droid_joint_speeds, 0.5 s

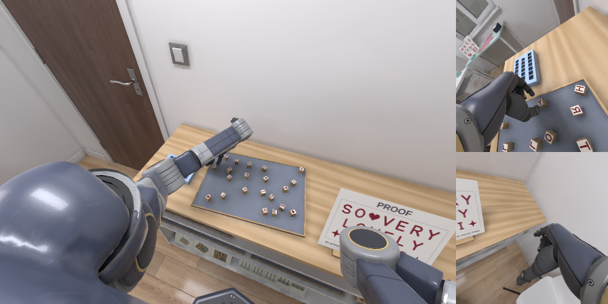R joints -13 59 71 127 -42 -99 -46, 334 -444 257, 0 0 -100, 68 -73 0, 72, tips 15 -12 123, 15 106 124, 6 44 75, -10 40 66, -22 39 60. L joints 34 52 -63 56 15 -111 126, 514 380 63, 0 0 -100, 45 -89 0, 14, tips 15 -27 124, 15 -66 126, 6 -44 75, -10 -41 66, -22 -39 60. Torso joints 640. Base. Head 32 47. Camera 102 43 701, 58 36 -73, 53 -85 0

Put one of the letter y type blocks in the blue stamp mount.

[0.00, 0.00, 0.00, 0.00, 0.00, 0.00, 0.00, 0.25, 0.000, 0.000, 0.000, 0.000, 0.000, 0.000, 0.000, 0.000, 0.000, 0.000, 0.000, 0.000, 0.000, 0.000, 0.000, -0.07, 0.00, 0.03, -0.12, 0.00, 0.06, 0.04, 0.86, 0.000, 0.000, 0.000, 0.000, 0.000, 0.000, 0.000, 0.000, 0.000, 0.000, 0.000, 0.000, 0.000, 0.000, 0.000, 0.000, 0.000, 0.000, 0.000, 0.00, 0.00]
